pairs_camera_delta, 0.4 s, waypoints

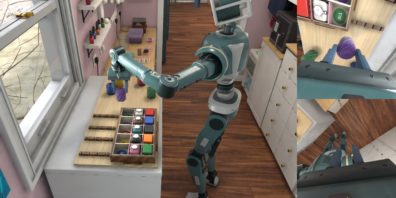R 314 -604 1628, -1 83 56, 47 -49 73, 30. L -147 -46 1323, 0 82 57, -100 -2 4, 53. Base. Camera 843, 0 -83 -56

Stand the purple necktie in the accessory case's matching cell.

R: position x=+0 y=+0 z=+0 | L: position x=+38 y=+75 z=-124 rotation rx=-0.1 ry=+0.0 rz=-0.2 grip=-3 | base forward=+0 left=+0 turn_left=+0.0
